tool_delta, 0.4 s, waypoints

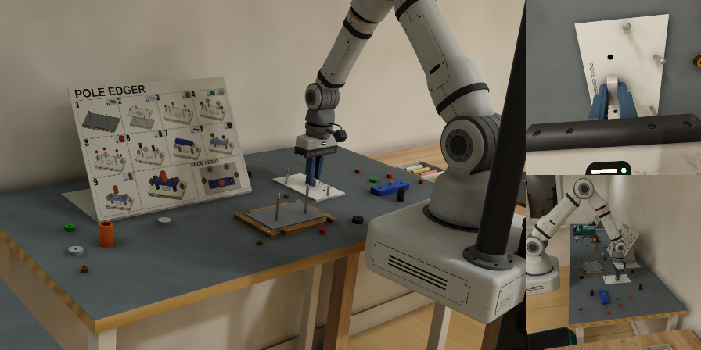R 182 593 1717, 0 100 -1, -77 0 -64, 13. Base. Camera 614, 3 33 95, 100 -8 0

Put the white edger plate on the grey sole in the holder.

R508521466500500518487 B500500500
